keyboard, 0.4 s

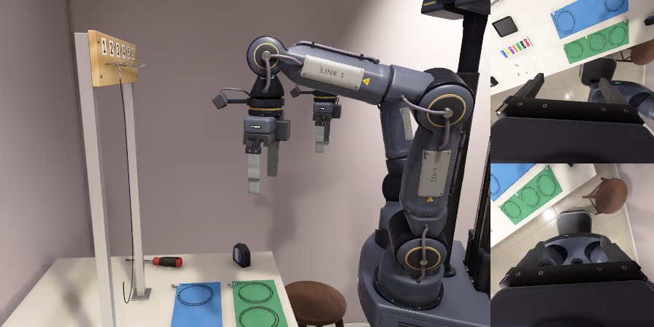R 224 194 1028, 0 100 0, 34 0 94, 110. L 38 194 673, 0 100 0, 33 0 94, 110. Camera 1395, 0 24 97, 100 -1 0

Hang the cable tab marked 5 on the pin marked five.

R> r27 s1 L> r25
